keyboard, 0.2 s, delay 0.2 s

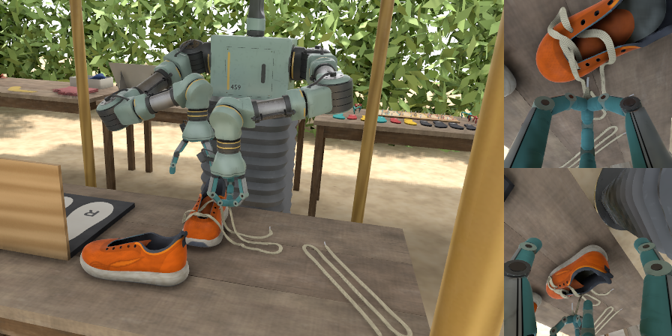R -140 406 1183, 6 100 -7, 99 -4 15, 142, tips 0 -82 146, 71 41 147, -71 41 147. L -41 438 994, 3 100 2, 6 -3 100, 0, tips 0 6 134, 6 -4 134, -5 -4 134. Base. Camera 535, 1 32 95, 100 -5 0

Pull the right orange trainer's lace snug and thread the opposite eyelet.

L> a3 f5 w5 i3 q6
